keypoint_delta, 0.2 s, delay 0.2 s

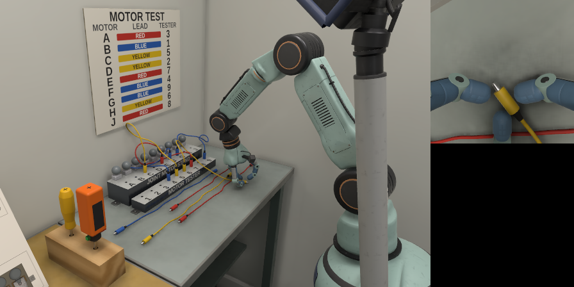R 124 578 1091, 34 94 4, -93 34 -10, 25, tips 0 -20 133, 18 10 133, -17 10 133. Base. Camera 587, 1 37 93, 100 -3 0

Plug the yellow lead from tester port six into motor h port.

R500500503504498499495502499t500500500i500500500m500500500 B500500500
